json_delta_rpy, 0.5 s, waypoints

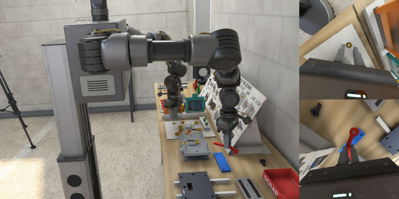R 528 -77 87, 1 0 -100, -61 -79 0, 10. L 344 360 37, 0 0 -100, 70 71 0, 26. Base. Camera 232 -1069 637, -1 95 -32, 100 -1 -6

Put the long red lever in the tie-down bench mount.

{"right": {"position": {"x": -60.5, "y": 21.5, "z": 18.7}, "rotation": {"roll": 0.0, "pitch": 0.2, "yaw": 41.7}, "grip": 0.00}, "left": {"position": {"x": -0.1, "y": -0.2, "z": 0.1}}, "base": {"forward": -0.1, "left": 0.0, "turn_left": 0.0}}
